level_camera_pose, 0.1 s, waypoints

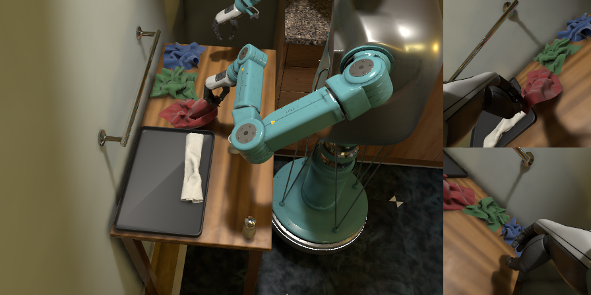R 14 964 1237, 0 100 0, -100 0 9, 24, tips 15 27 124, 21 66 125, 4 66 125. L -14 956 895, 0 100 -3, 100 0 -10, 0, tips 16 -45 122, 22 -57 125, 4 -53 124. Base. Camera 1107, 0 81 59, 100 0 0
R504741559500600500400500509024t500500500i500500500m500500500 L497739474500600497600500490000t500500500i500500500m500500500 B500500500

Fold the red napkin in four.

L504735473501600499600499490000t501488495i499511496m500502499
